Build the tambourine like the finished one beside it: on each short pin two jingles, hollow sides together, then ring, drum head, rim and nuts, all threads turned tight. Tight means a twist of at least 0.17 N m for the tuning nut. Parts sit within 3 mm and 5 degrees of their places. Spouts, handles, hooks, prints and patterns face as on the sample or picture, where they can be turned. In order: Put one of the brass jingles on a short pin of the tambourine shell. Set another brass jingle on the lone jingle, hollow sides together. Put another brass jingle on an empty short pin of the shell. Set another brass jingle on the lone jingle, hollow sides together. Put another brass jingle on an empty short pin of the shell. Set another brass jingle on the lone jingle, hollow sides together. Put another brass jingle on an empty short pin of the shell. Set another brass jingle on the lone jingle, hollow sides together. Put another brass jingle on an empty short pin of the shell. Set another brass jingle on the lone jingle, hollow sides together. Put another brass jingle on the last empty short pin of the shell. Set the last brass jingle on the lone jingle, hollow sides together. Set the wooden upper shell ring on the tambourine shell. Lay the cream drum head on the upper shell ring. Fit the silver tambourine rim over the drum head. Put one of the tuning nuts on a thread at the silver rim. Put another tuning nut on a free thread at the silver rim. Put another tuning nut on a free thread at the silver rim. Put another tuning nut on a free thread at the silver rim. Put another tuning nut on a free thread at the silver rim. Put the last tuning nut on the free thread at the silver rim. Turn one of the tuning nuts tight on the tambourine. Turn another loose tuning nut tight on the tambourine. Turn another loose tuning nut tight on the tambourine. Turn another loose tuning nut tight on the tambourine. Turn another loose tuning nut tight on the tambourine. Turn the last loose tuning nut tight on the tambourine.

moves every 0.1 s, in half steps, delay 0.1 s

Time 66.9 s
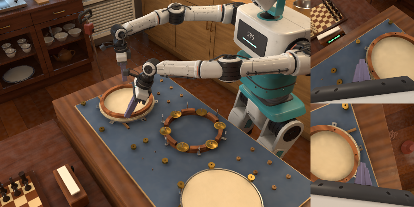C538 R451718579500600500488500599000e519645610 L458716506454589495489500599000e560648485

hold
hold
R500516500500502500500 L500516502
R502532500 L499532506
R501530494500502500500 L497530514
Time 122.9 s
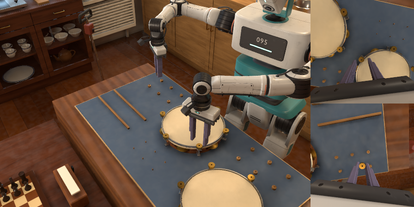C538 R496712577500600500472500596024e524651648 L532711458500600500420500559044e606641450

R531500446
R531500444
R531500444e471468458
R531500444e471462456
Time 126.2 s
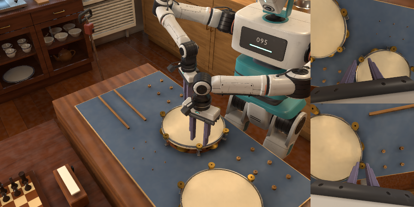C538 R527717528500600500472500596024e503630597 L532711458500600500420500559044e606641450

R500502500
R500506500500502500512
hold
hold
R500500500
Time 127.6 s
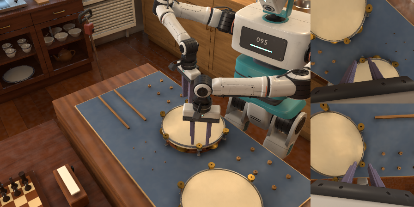C538 R527713528500600500457500590044e503629597 L532713457500600500400500508044e607641449

R500500500502468500500 L500500500500388500500
R500502500502468500500e500496498 L500500500500388500500e502488498
R500502500500468500500 L498500500500386500500
R500500500500468500500 L498500500500386500500
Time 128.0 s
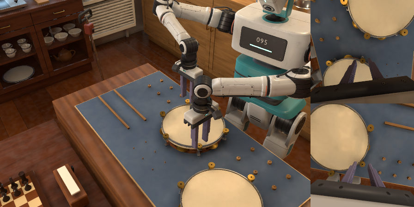C538 R527713528500600500437500577044e503629597 L533713457500600500428500431044e607640449

R500500500500468500500 L500500500500388500500
R500500500500468500500 L500500500500388500500
R500500502500468500500 L502500500500388500500
R500500500500468500500 L500500500500388500500
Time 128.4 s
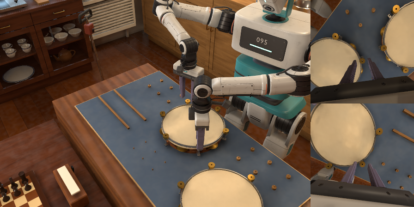C538 R527713528500600500420500559044e503630597 L532713457500600500504500400044e607639450

R500500500500468500500 L500500500500388500500
R500500500500468500500e500496500 L500500500500388500500e499486504
R500500500500468500500 L500500500500388500500
R500500500500468500500 L500498500500388500500
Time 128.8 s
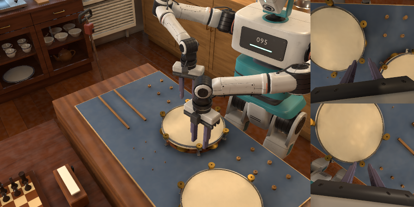C538 R527713528500600500407500538044e503630598 L532713457500600500577500436044e607637450

R500500500500468500500 L500500500500388500500
R500500500500468500500 L500500500500386500500
R500500500500468500500 L500500500500386498500
R500500500500468500500 L500500500500388498500
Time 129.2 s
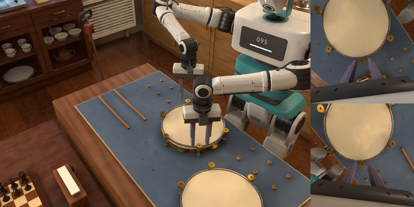C538 R527713528500600500401500514044e502631597 L532713457500600500599500516044e607635450

R498500500500468500500 L500500500500388500500
R500500500500470500500 L500500500500396500500
R500500500500482500500 L500500500500434500500
R500500500500494500500 L500500500500476500500
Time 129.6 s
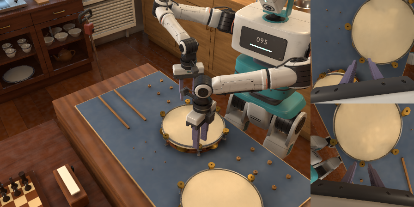C538 R527713528500600500400500490044e502632598 L532713457500600500556500583044e606633451

hold
hold
hold
R500510500500492500492 L500506500500488500492
R500518500500486500500 L500514500500478500500
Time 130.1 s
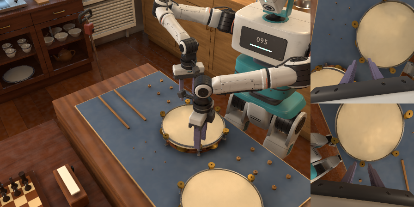C538 R527713528500600500401500488044e502632598 L532713457500600500547500588044e606632451

R500522500500490500500e499504496 L500520500500482500500
R500518500e500498498 L500522500500490500500
R498510500500500500483 L500516500e495500505
R498504500500504500500 L500508500500502500483e495496505
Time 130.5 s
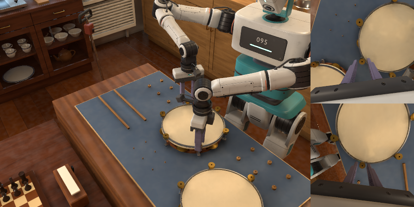C538 R527717528500600500402500481036e502633597 L532717457500600500536500593036e606634451

R500502500500524500500 L498500500500524500500e500502500
R500502500500550500500 L500502500500550500500
R500502500500578500500 L500502500500578500500
R498502500500600500500 L500500500500600500500
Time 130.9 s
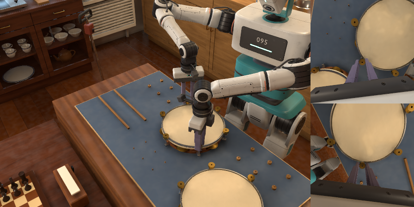C538 R527717528500600500400500499025e502632597 L532717457500600500552500586024e606634452

R498502500500610500500e500498498 L500500502500608500506
R498502500500612500500 L500500502500610500500
R498502500500610500500e502492498 L502500502500612500500
R498502500500610500500 L502500502500612500500
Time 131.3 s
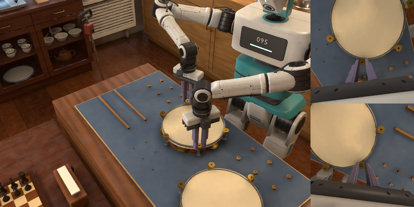C538 R527718528500600500428500570025e502632597 L532718457500600500597500525023e606637451

R498502500500612500500 L502500502500612500500
R498502500500612502500e501494496 L502500502500612500500
R498502500500612502500 L502500502500610498500
R498502500500612500500e503490497 L502500502500610498500
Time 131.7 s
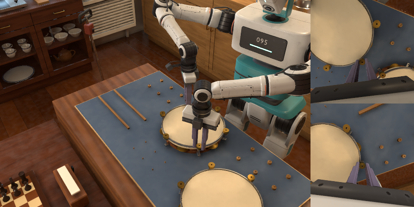C538 R527718528500600500503500600025e502631597 L532718457499600500583500444023e606639450

R498502500500612500500 L502500500500612500500
R498502500500612500500 L502500500500612500500
R498502500500612500500e502492498 L502500500500612498500
R500502500500610500500 L502500500500610498500
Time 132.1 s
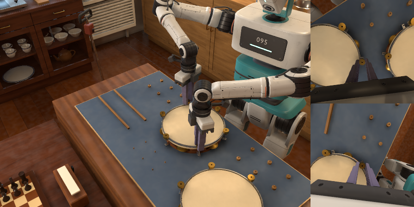C538 R527718528500600500576500565025e503629596 L532718457499600500515500401023e607641449

R500502500502610500500 L502500500500610500500
R500502500500612500500e503492497 L502500498500612500500
R500502500500612500500 L502500498500612500500
R500502500500610500500 L502500498500610500500
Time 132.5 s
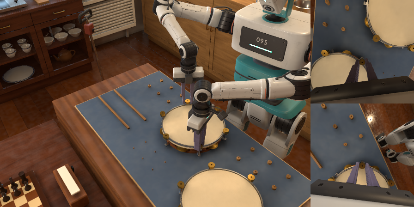C538 R527718528500600500599500487025e503628596 L532718457499600500437500422023e607642449

R500502500500610500500e503490497 L502500498498610500500
R500502500500612500500 L500500498498612500500
R500502500500612500500 L500500498500612500500
R500502500500612500500e503490495 L500500498500610500500
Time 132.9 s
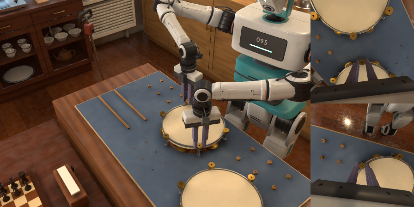C538 R527718528500600500557500418025e504626595 L532718457500600500400500495023e607644449

R500502500500612500500 L500500498500610500500
R500502500500610500500 L500500498498612500500
R500502500500610498500e505486495 L498500498498612500500
R500502500500608498500 L498500498500608500500
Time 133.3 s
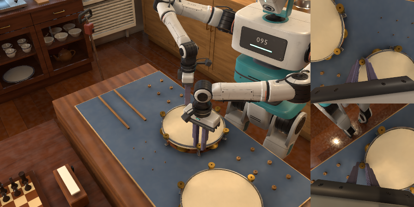C538 R527718528500600500478500402025e504624595 L533718457500600500429500570023e607645448

R500502500500590500500 L498500498500588500500
R500502500502562500510 L498500500500560500511
R500502500502512500500 L498500500500512500500
R500502500500462500500 L498500500500464500500e500488502
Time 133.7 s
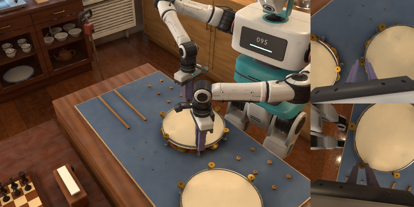C538 R527718528500600500423500436025e505622594 L533718457500600500485500599023e607646449

R500502498500422500500 L498500500500424500500
R500500500500400500500 L498500500498398500500
R500500500500390500500e497508503 L498500500498388500500
R500500500500388500500 L500500502500388500500
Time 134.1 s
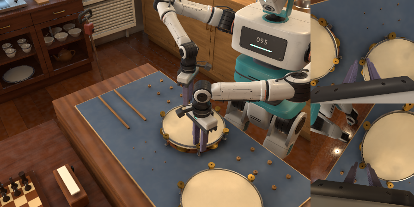C538 R527718528500600500462500408035e504624594 L532718457500600500442500581034e607644449

R500500500500388500500 L500500500500388502500
R500500500500390500500e497508503 L500500500500388500500
R500500500500390500500 L500500500500390500500
R500500500500388500500 L500500500500390500500
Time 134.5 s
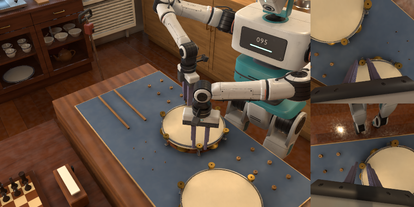C538 R527718528500600500543500410035e504626595 L532718457500600500401500511034e607643449

R500500500498388500500e499508504 L500500500500388500500
R500500500500390500500 L500500500500388500500
R500500500500390500500 L500500502500390500500
R500500500500388500500e498510502 L500500502500390500500
